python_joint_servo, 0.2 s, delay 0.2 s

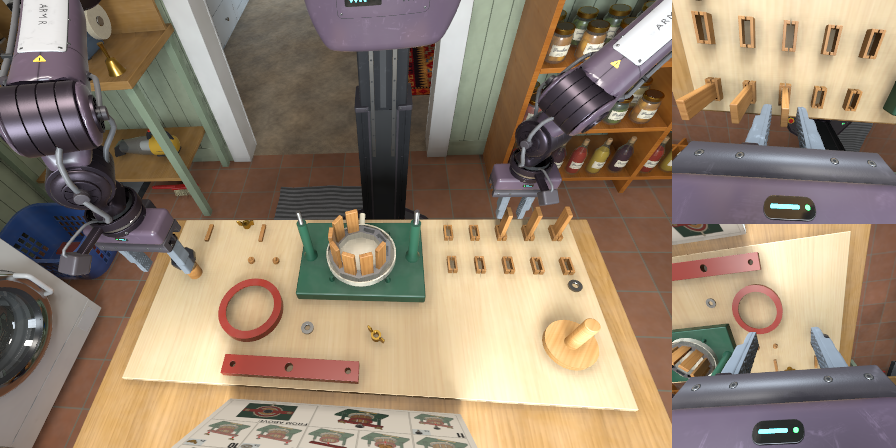R joints 106 50 -118 79 -76 13 -60, 546 -359 244, 0 0 -100, -4 -100 0, 65. L joints 89 64 -126 121 -58 -19 -38, 326 263 96, 0 0 -100, -2 -100 0, 30. Torso joints 861. Base. Camera 832 -1 728, -60 -13 -79, -7 99 -11
right.servo_j([1.849, 0.868, -2.064, 1.373, -1.329, 0.227, -1.043])
right.gripper.move(0.065)
left.servo_j([1.557, 1.109, -2.199, 2.120, -1.008, -0.327, -0.667])
left.gripper.move(0.030)
torso.move(0.861)
base.move(0.000, 0.000, 0.000)

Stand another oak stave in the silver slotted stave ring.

left.servo_j([1.553, 1.106, -2.200, 2.117, -1.002, -0.330, -0.668])
left.gripper.move(0.000)
